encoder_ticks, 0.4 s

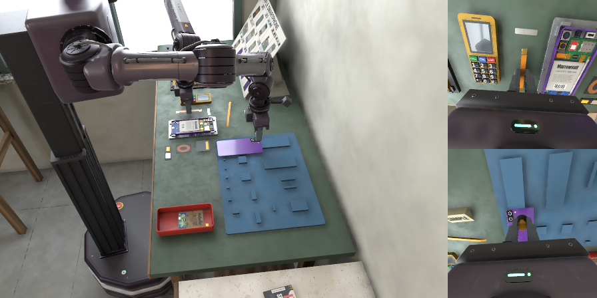R joints 96 25 -125 81 -59 10 -23, 535 -160 70, 0 0 -100, -15 -99 0, 16. L joints 81 31 -116 113 -65 -19 -19, 336 102 22, 0 0 -100, -16 -99 0, 9. Torso joints 837. Base. Camera 209 -1009 947, 16 67 -72, 97 -26 -2
3146,2327,626,2974,1381,2163,1782,16,2966,2401,733,3339,1313,1830,1828,9,837,0,0,2048

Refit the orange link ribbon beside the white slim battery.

3146,2327,626,2972,1380,2165,1782,0,2976,2295,787,3334,1244,1859,1943,7,836,0,0,2048
